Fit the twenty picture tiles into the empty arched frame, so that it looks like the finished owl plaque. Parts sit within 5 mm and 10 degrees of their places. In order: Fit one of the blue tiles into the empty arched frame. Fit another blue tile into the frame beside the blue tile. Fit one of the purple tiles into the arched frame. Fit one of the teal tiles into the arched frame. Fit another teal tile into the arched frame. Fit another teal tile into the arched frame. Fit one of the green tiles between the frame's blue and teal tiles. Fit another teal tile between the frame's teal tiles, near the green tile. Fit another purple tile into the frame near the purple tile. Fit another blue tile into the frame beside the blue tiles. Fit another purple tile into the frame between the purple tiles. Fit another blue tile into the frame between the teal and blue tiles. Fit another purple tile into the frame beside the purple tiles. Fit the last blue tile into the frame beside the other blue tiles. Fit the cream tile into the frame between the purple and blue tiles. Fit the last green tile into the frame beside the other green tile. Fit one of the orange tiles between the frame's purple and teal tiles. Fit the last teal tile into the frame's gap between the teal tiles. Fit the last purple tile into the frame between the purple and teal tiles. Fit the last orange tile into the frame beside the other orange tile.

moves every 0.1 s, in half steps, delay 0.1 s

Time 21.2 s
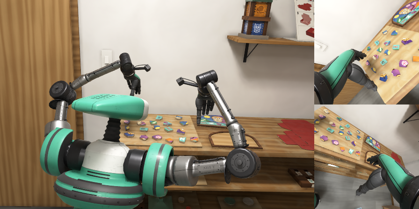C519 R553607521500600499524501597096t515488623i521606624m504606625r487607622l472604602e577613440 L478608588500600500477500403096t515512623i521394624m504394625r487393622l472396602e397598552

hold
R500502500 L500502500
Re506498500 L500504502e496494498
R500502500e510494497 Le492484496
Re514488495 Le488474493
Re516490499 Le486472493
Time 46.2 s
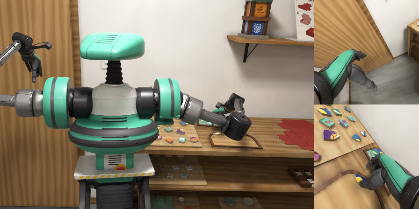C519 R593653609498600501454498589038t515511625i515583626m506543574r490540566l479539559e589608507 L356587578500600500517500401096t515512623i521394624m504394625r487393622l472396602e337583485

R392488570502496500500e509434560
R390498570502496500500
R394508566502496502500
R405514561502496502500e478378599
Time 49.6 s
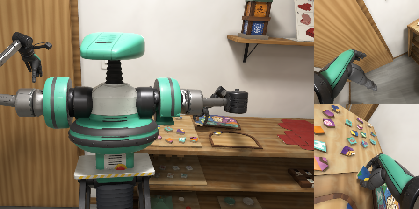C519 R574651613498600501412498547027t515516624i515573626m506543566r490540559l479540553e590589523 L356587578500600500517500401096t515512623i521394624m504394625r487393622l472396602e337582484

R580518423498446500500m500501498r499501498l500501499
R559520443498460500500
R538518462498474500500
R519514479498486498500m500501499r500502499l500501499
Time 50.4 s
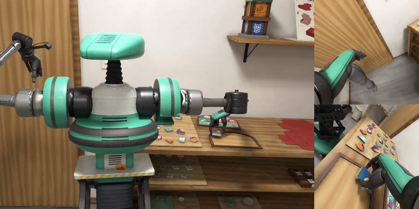C519 R592657595498600500400498505028t515516624i515573626m506545563r490543556l478542550e590589523 L356587578500600500517500401096t515512623i521394624m504394625r487393622l472396602e337582484

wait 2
R498504500504498500500
R496508500506498500500
R498514500
R498516500
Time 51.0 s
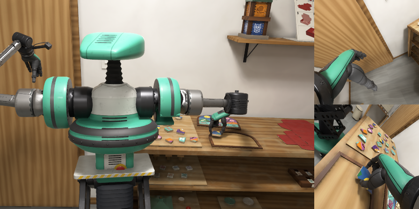C519 R592658595498600502400498504028t515516624i515573626m506545563r490543556l478542550e591590522 L356588578500600500517500401096t515512623i521394624m504394625r487393622l472396602e337582484

R498514502
R496508504
hold
hold
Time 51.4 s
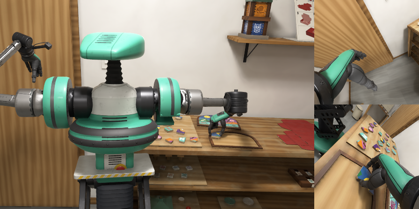C519 R591661596498600503400498504028t515516624i515573626m506545563r490543556l478542550e590589523 L356587578500600500517500401096t515512623i521394624m504394625r487393622l472396602e337582484

R500500500
hold
hold
Rt500507499i500493499
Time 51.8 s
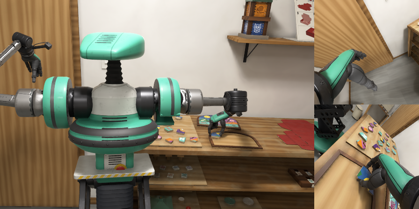C519 R591661596498600503400498504028t515516624i515573626m506545563r490543556l478542550e590589524 L356587578500600500517500401096t515512623i521394624m504394625r487393622l472396602e337582484

R500500500t500502500i500498500
Rt500499500i500501500
Rt500499500
R500498500t500498500i500502500
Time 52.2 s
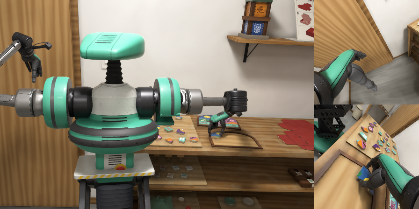C519 R591661596498600503400498504029t515515625i515573626m506545563r490543556l478542550e590588524 L356587578500600500517500401096t515512623i521394624m504394625r487393622l472396602e337582484

R500494500t500498500i500502500
R500482500t500495500i500508500m500499503r500498502l500499502
R498470500t500490500i500512500m500498507r500499504l500499503
R488460503500496500500t500486500i500516500m500498508r500498507l501498506
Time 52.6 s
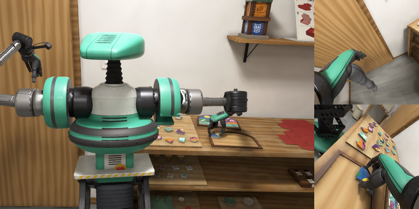C519 R591660596498600503400498504033t515513625i515577626m506545563r490543556l478541551e590589523 L356588578500600500517500401096t515512623i521394624m504394625r487393622l472396602e337582484

R474456505500488500500i500512500m500500507l500500504
R446466509498472500500t500495500m500501505r500500504l500500502
R419482515498460500500r500500502l500500502
R399494518498452498500r500500502
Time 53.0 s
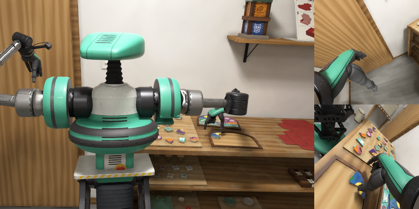C519 R586652597498600503400498495054t515499625i515593626m506543572r490541563l478540556e590589523 L356587578500600500517500401096t515512623i521394624m504394625r487393622l472396602e337582484

R393498520498448498500e476444567
R393502520498446500500r500500502l501500502
R393508518498446502500r500499501
R401514518498452502500r500499501
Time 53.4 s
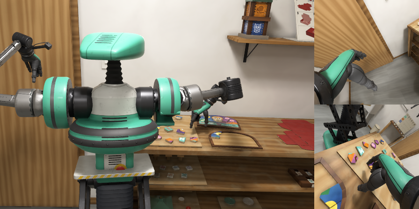C519 R565651601499600500408499460054t515500625i515593626m506544574r490541565l478540558e585577536 L356588578500600500517500401096t515512623i521394624m504394625r487393622l472396602e337583484

R411518515498458502500l500499501
R435520512500468502500
R458518506500478502500
R480514503
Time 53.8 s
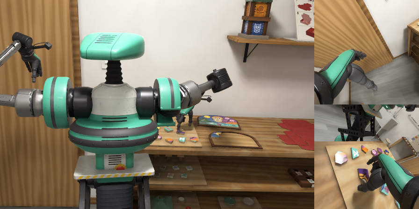C519 R546655604498600498425497434054t515500625i515593626m506544574r490540566l479539560e575573550 L356588578500600500517500401096t515512623i521394624m504394625r487393622l472396602e337583484

R494508500500498500500
hold
hold
R500500500
